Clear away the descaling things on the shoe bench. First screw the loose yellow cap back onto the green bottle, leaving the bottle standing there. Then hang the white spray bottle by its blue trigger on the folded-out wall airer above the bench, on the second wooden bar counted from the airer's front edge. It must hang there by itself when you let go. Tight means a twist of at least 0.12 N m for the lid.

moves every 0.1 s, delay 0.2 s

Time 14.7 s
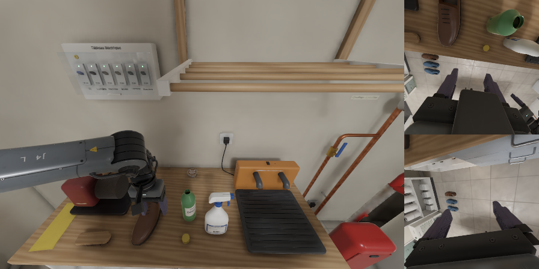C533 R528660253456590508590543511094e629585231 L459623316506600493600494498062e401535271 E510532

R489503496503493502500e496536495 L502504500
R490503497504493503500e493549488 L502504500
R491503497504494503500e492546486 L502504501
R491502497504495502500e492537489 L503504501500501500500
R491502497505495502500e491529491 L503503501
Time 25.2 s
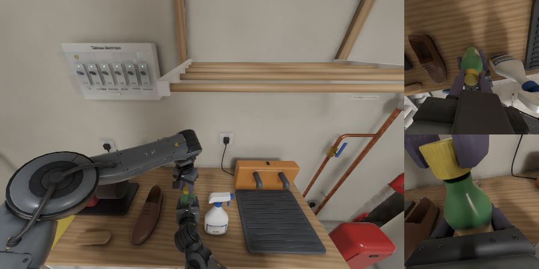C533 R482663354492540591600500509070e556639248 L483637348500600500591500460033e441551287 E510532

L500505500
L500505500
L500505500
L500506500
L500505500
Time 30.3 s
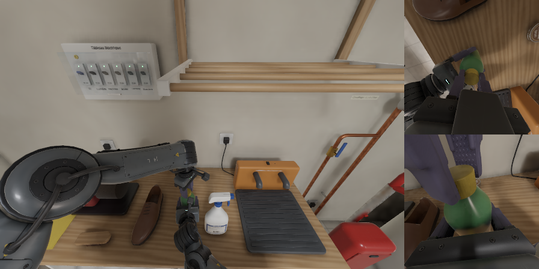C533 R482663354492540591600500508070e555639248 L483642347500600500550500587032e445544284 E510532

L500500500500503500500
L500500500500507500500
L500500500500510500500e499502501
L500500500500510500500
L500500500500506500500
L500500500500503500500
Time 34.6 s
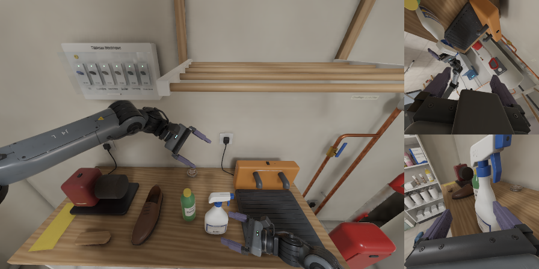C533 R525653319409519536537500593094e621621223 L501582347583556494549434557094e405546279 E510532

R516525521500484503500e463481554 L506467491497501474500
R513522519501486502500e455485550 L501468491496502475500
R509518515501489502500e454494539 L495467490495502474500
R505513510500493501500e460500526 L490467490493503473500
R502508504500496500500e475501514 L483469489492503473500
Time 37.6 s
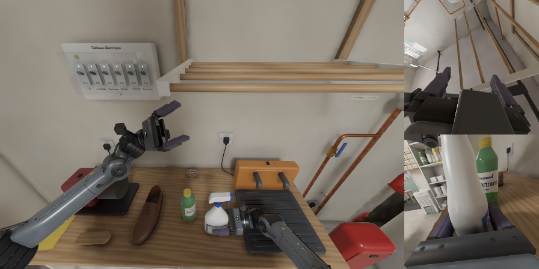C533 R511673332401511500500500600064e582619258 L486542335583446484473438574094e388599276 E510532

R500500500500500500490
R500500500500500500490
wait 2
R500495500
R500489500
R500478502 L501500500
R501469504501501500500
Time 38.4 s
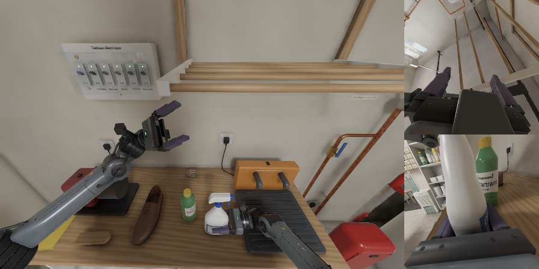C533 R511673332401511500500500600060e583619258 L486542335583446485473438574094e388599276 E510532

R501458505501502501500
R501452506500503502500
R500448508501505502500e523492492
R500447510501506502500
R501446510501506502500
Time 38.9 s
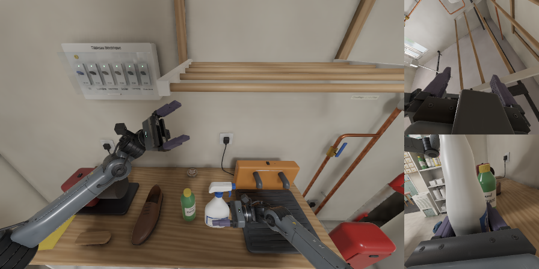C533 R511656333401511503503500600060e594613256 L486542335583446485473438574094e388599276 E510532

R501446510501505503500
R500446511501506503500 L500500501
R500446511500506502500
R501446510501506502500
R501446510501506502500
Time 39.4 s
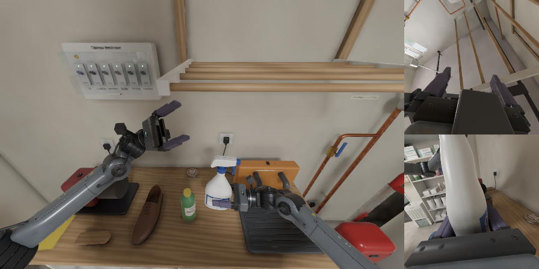C533 R511627339401508515515500599060e604608252 L486542335583446485473438574094e388599276 E510532

R500447511501506502500
R500446511501506502500
R500447511501506502500
R501448510501506502500
R500454508501505502500
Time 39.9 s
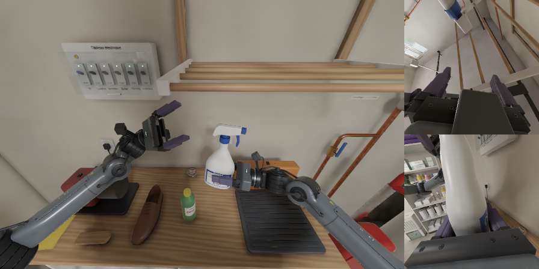C533 R511598344404505526526500597060e607601253 L486542335583446485473438574094e388599276 E510532

R500461507501504502500
R500472506501503502500
R501482504501502501500
R501492502
R501496501500501500500
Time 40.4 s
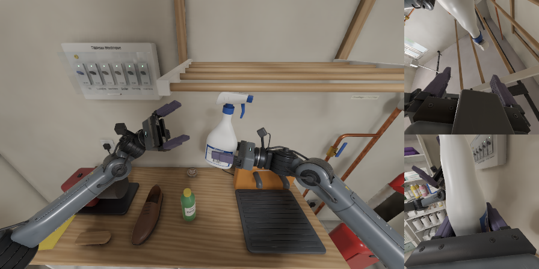C533 R511576348406501534534500594060e606594255 L486542335583446485473438574094e388599276 E510532

R500498501
hold
hold
hold
R501492500
R502484500500501501500
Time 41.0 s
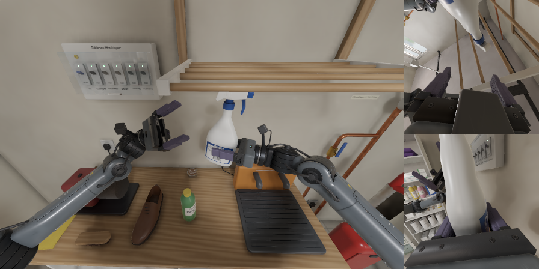C533 R511574349407502536536500593060e606593255 L486542335583446485473438574094e388599276 E510532

R503472500
R503463500500502500500
R504456500501503500500
R504455500501504501500
R504461501500507501500
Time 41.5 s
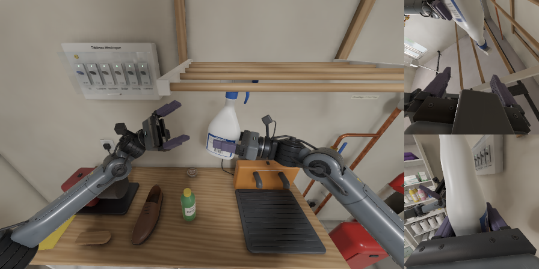C533 R512564348407501537537500593060e607588256 L486542335583446485473438574094e388599276 E510532

R504468501500510500500
R504479501501513500500
R504487501501516500500
R503494500500517500500e504506497
R503496500501517501500e504505497
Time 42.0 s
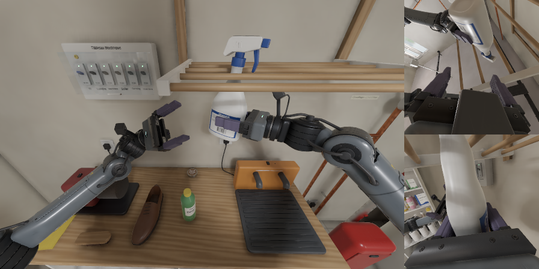C533 R514545349414501552552500586060e608581255 L486542335583446485473438574094e388599276 E510532

R503498500501517501500e505502496
R504497499500517500500
R503498499500517499500
R503500500500517500500
R503499500500517500500
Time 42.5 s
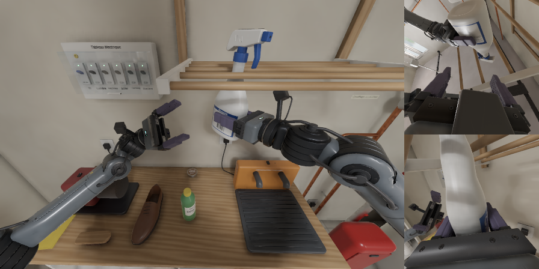C533 R516543348436500577577501564060e610582253 L486541335583446484473438574094e388599276 E510532

R504498500500517500500
R504497499500517500500
R504499499500517499500
R504499499500517499500
R504498499500515500500
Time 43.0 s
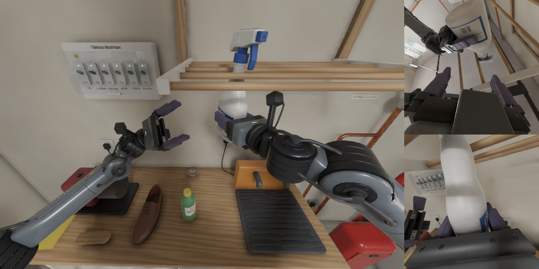C533 R519544348465501594594501535060e607579256 L486542335583446485473438574094e388599276 E510532

R502498499500511500500
R501498500501507499500
hold
hold
hold
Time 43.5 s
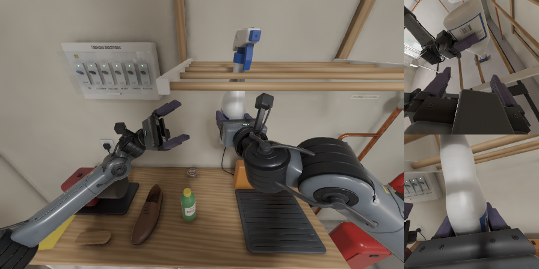C533 R520543347488500599599500512060e600576261 L486542335583446485473438574094e389599276 E510532

hold
hold
hold
R500499501
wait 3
R500499500500501500500
R500500499499501500500
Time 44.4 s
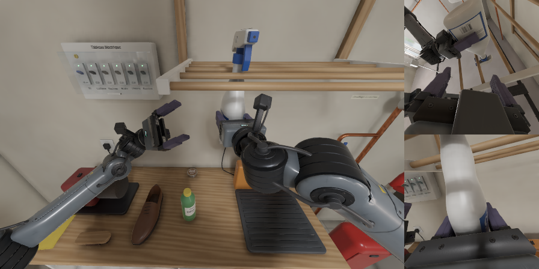C533 R520544347489500599599500511060e600575261 L486542335583446485473438574094e388599276 E510532

R499503498498500500500
R499506496497500500500
R499509494495500499500
R500512493493500499500e485512507
R501513491492500499500e483510509 Le501499500
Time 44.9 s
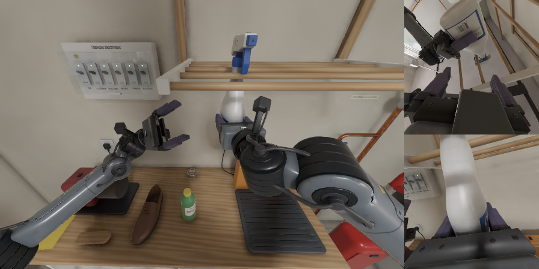C533 R520546346489504599599500511060e598577262 L486542335583446485473438574094e388599276 E510532

R501513490492500499500e486498507 Le500500499
R501511490492500499500e493484503 Le501500500
R501510490493501499500e501470499
R500508490494500499500e509462493
R501508491494500499500e512461489
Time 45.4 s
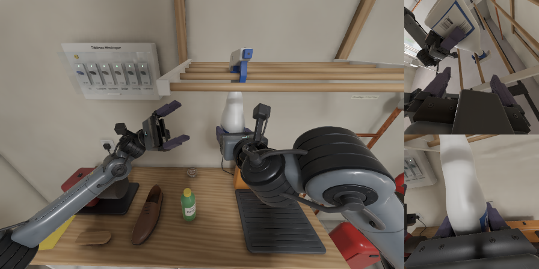C533 R521554340489519598599500511060e592578265 L486542335583446484473438574094e389599276 E510532

R503506493495500499500e509469490
R503505495496500499500e505480493
R501503496497500500500e502487496
R500502498498500500500e501490497
R501501499
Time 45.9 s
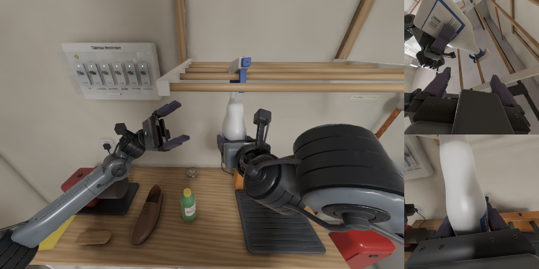C533 R521559336490528596599500511060e597562260 L486542335583446485473438574094e388599276 E510532

hold
hold
hold
R500499500500500500500
hold
hold
hold
R500500500500500500524
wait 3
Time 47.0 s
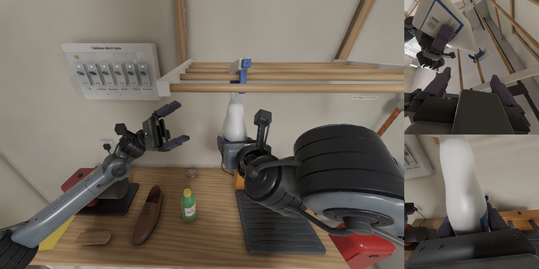C533 R521559335490529595599500511060e597560259 L486542335583446485473438574094e388599276 E510532

hold
hold
R500500499500500500510
R500501496e502494497
R501502490e503487494
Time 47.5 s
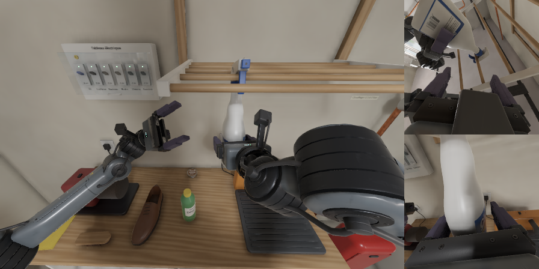C533 R521559335490529595599500511091e597560259 L486542335583446485473438574094e388599276 E510532

R502502482499500500500e507477488
R502502476e508468483
R503503470e508463478
R503505466e506463476
R504506465e504465475
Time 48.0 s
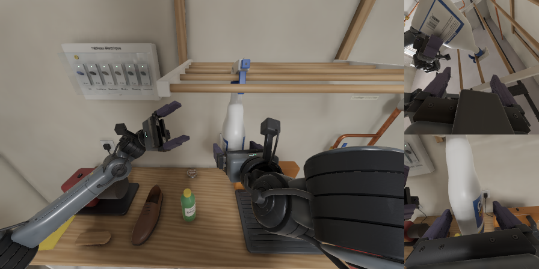C533 R522560326490529595599500511094e600550254 L486542335583446485473438574094e388599276 E510532

R504506470e501470478
R503505479e500478484
R501503488e499487490
R500501495
hold
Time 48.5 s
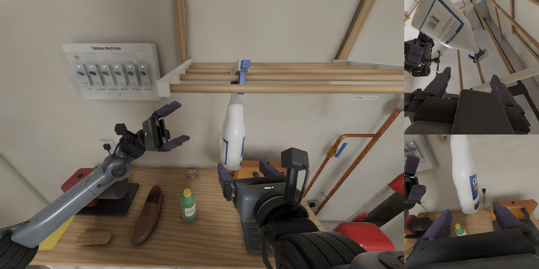C533 R524563311490529595599500511094e602534243 L486542335583446485473438574094e388599276 E510532

R500499500
hold
hold
hold
hold
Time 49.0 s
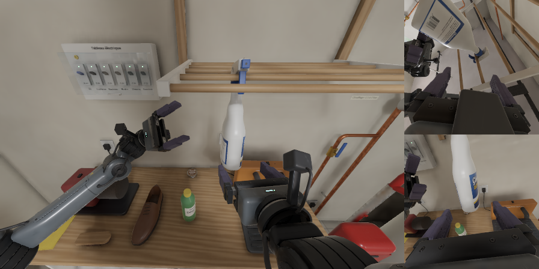C533 R524563310490530595599500511094e602532241 L486542335583446485473438574094e388599276 E510532

hold
hold
hold
hold
hold
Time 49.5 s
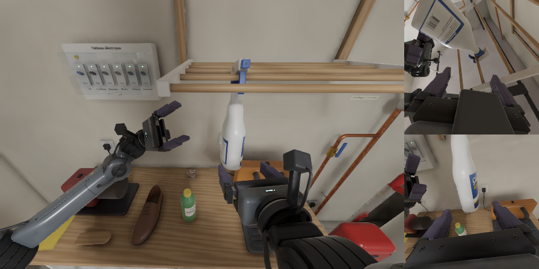C533 R524563310490530595599500511094e602532241 L486542335583446485473438574094e388599276 E510532

done
